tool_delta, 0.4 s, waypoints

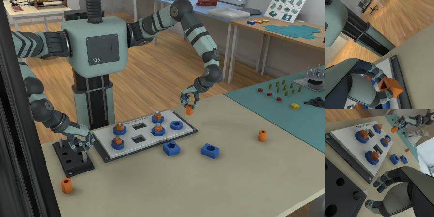R -273 609 819, 1 100 1, 90 -1 44, 26, tips 13 20 104, 20 59 105, 5 58 105, -9 34 55. L 123 603 1114, 0 100 0, 82 0 -57, 21, tips 12 -23 104, 20 -56 105, 6 -56 105, -8 -36 47. Base. Camera 698, 1 49 87, 100 -1 0

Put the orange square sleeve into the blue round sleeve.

R500499500500500500501t500500500i500500500m500500500r500500500 L429483506500500544485t501490498i500504499m499504498 B500500500
